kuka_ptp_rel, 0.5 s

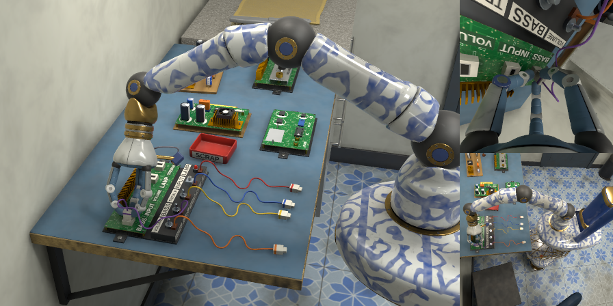R joints 7 58 10 64 28 64 -105, 654 117 41, -1 55 -83, 0 83 55, 13, tips 0 -12 147, 13 7 147, -13 7 147. Torso joints 532. Base. Camera 234 990 830, 19 -80 -56, -97 -23 1

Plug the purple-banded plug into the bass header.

PTP_REL {A1 0.33, A2 -0.31, A3 -0.03, A4 -0.60, A5 -0.16, A6 0.95, A7 0.18}
GRIP(0.0)
SET_thumb({thumb_x 0.0, thumb_y 5.0, thumb_z 0.0})
SET_index({index_x 34.5, index_y 7.6, index_z 22.7})
SET_middle({middle_x -36.9, middle_y 6.9, middle_z 25.4})
